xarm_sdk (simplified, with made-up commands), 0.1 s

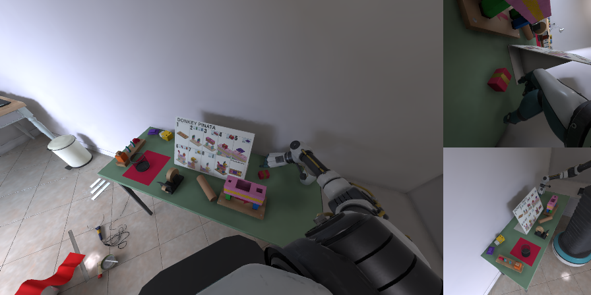R 426 -514 68, 47 -16 -87, 30 95 -1, 60, tips 15 -4 125, 15 98 126, 6 44 74, -10 41 66, -22 39 60. Base. Head -25 46. Camera 64 -41 769, 63 -29 -72, -42 -91 0
arm.set_servo_cartesian([425.5, -514.0, 67.6, -179.5, 29.8, 162.8])
arm.set_gripper_position(533)
arm.move_thumb(14.9, -4.3, 124.7)
arm.move_index(14.9, 98.0, 125.7)
arm.move_middle(6.1, 43.9, 73.7)
arm.move_ring(-10.0, 40.6, 65.7)
arm.move_little(-21.6, 39.0, 59.6)
base.move(0.0, 0.0, 0.0)
head.move(-24.9, 46.0)

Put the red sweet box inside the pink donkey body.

arm.set_servo_cartesian([407.1, -480.7, 64.1, -180.1, 29.8, 164.5])
arm.set_gripper_position(534)
arm.move_thumb(15.0, -4.9, 124.5)
arm.move_middle(6.1, 43.9, 73.8)
arm.move_ring(-10.1, 40.7, 65.3)
arm.move_little(-21.3, 39.5, 59.0)
base.move(-0.1, 0.0, 0.0)
